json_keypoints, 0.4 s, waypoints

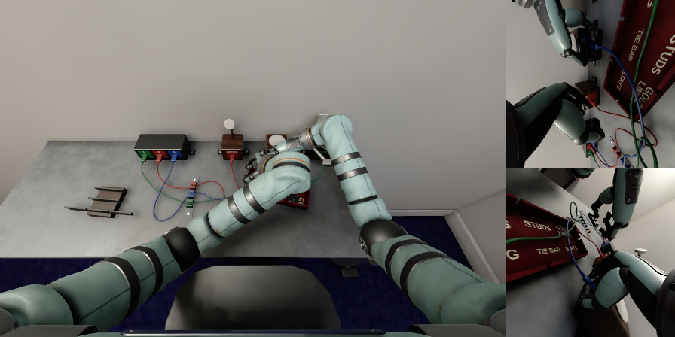R 510 -80 29, 18 25 -95, -12 97 23, 7, tips 15 25 90, 15 53 92, 5 37 62. L 428 24 78, 0 69 -73, -99 12 11, 12, tips 14 -22 90, 14 -57 91, 5 -36 62. Base. Head 0 50. Camera 133 -1 556, 54 0 -84, 0 -100 0
{"right": {"points": [489.0, -110.5, 143.2, 511.8, -93.4, 25.8, 508.7, -67.3, 32.1], "thumb": [15.0, 25.2, 90.2], "index": [15.1, 53.1, 91.8], "middle": [5.1, 36.6, 61.9]}, "left": {"points": [428.3, -58.5, 165.1, 412.2, 26.0, 79.8, 443.9, 22.2, 76.2], "thumb": [14.0, -21.9, 90.4], "index": [14.4, -56.9, 91.3], "middle": [5.0, -36.3, 62.0]}, "base": [0.0, 0.0, 0.000], "head": [-0.002, 0.871]}

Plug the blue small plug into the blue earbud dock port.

{"right": {"points": [491.6, -79.7, 144.1, 491.7, -93.6, 24.1, 490.9, -66.7, 24.0], "thumb": [14.9, 25.4, 90.2], "index": [14.3, 52.5, 91.5], "middle": [5.1, 36.8, 62.2]}, "left": {"points": [428.5, -58.4, 164.9, 412.3, 26.1, 79.8, 444.1, 22.3, 76.0], "thumb": [14.3, -21.3, 90.0], "index": [14.4, -56.8, 91.3], "middle": [5.2, -36.6, 61.3]}, "base": [0.1, 0.0, 0.000]}
